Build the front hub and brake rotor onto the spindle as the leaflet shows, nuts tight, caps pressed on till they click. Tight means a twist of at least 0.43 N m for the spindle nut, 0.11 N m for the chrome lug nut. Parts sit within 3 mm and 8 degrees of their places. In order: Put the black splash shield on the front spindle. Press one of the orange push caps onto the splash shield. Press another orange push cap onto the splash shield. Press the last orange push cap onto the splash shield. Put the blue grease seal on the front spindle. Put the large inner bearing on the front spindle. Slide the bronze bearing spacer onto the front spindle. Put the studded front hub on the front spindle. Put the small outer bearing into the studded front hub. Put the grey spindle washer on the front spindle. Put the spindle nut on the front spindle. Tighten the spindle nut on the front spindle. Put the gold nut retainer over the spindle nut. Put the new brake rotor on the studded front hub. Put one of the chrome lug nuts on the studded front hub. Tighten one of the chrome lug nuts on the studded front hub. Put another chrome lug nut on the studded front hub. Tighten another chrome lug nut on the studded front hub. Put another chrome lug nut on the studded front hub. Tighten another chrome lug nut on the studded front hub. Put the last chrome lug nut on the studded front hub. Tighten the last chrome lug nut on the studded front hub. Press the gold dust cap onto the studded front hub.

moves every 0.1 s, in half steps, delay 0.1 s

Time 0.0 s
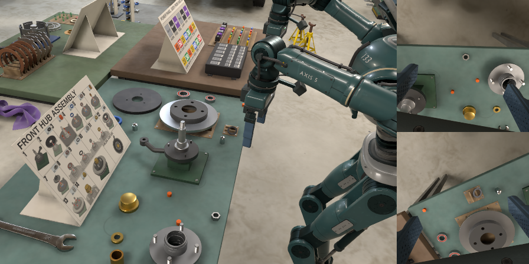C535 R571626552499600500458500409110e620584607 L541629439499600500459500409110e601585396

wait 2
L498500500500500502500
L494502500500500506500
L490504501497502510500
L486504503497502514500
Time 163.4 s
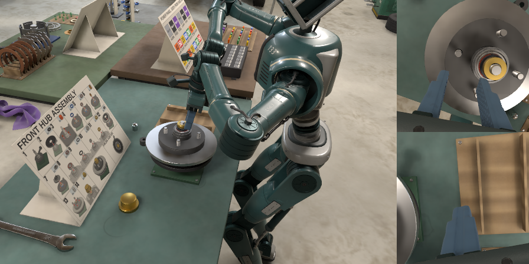C535 R503670558470595502507500600000e532599628 L503658493481598500502500600037e524616420

R520488608500492500500e572498604 L569502588501486490500
R520486610502490500500e582502601 L569504590501486490500
R520488610502490502500e593508595 L569516588501486490500
R520488610502490502500e603512590 L566532583501486492500
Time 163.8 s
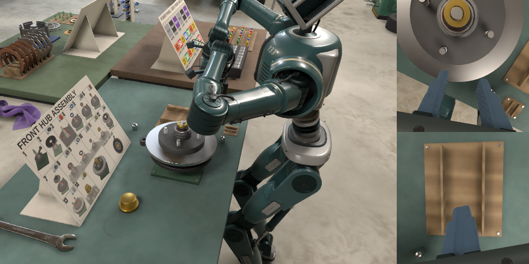C535 R507667581468595500500500600000e550600650 L517660512487599499491500600037e505613441

R520488608500490502500e612518579 L562552577503484490500
R520486608500490502500 L555568570503484490500
R520488606502490502500 L550580560503486490500
R518488598502492502500 L542586551503486492500
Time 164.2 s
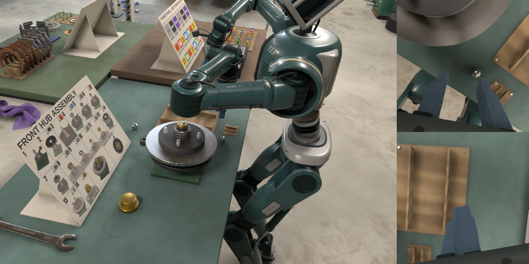C535 R511665601467594497493501600000e569603663 L528671526493600498482501598037e497617458

R514492579502494500500 L540590547503486492500
R510494557500496500500 L536586547502488494500
R504496530500498500500 L529568536502490494500
L520548526502492496500
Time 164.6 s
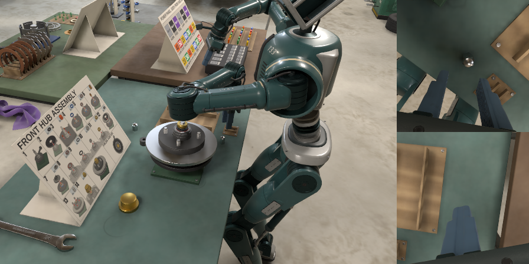C535 R514663617466594496489501599000e589610669 L537691537499600499472501596037e495633475

L511524513
hold
L500500500
hold
hold
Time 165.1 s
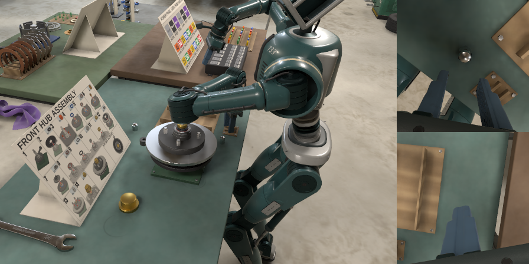C535 R514663617466594496489500599000e588610669 L538694538500600500470500595037e495636477

hold
L487516493500496500500
L473532488500492500500
R500500500 L475540488500492500500e504510470
L486540495
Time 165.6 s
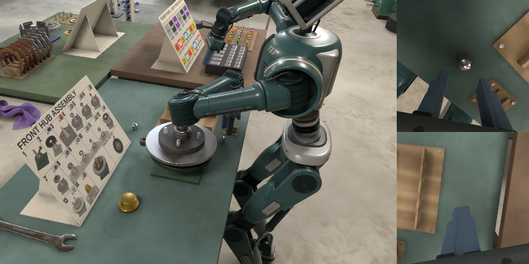C535 R514663617466594496489500599000e588610669 L535699537500600500467500594037e496638473

L494540498500498500500
L498536500
L500522500
hold
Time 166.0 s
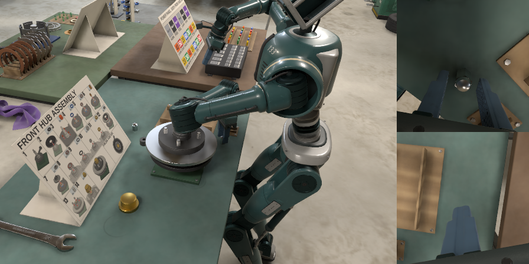C535 R514663617466594496489500599000e588610669 L533706536500600499465501594037e497641472

L500500500
L500498500500500500463
hold
hold
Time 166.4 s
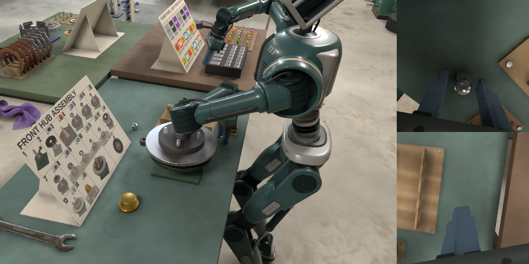C535 R514663617466594496489500599000e588610669 L533707536500600500465500594034e497641472

hold
hold
hold
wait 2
L498480500
